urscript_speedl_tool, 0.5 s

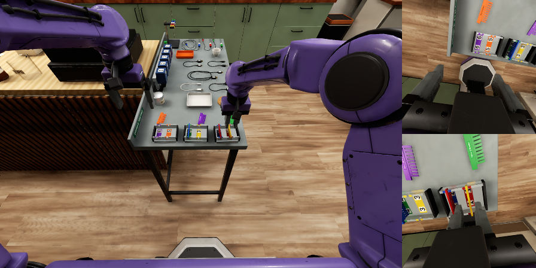R 120 478 432, 0 100 0, 100 0 4, 24. L -210 346 401, 0 100 0, 100 0 1, 94. Camera 551, 0 78 62, 100 0 0

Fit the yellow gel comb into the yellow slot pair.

speedl(in_tool([0.000, 0.000, 0.021, -0.01, 0.00, -0.01]), a=5) # right
rq_move(190) # right
speedl(in_tool([0.000, 0.000, 0.000, 0.00, 0.00, 0.00]), a=5) # left
rq_move(0) # left
